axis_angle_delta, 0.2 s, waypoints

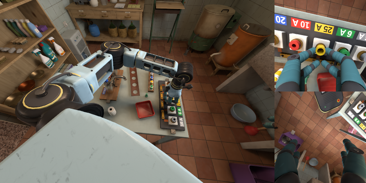R 388 -322 254, 0 0 -100, 38 93 0, 112, tips 19 -66 131, 19 66 131, -19 66 131, -19 -66 131. L 441 36 50, 0 0 -100, -76 -64 1, 18, tips 19 17 130, 19 -16 131, -19 -9 128, -19 10 128. Base. Head 35 57. Camera 110 39 546, 44 31 -84, 57 -82 0

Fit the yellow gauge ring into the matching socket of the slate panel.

right position: 0.0 0.0 0.0
left position: 0.0 0.0 -0.1; rotation: 0.38 0.92 -0.12 0.2; gripper: 0.3; thumb: 0.0 -0.3 0.0; index: 0.0 0.4 -0.2; middle: 0.0 0.0 0.0; ring: 0.0 0.0 0.0
base: 0.0 0.0 0.0
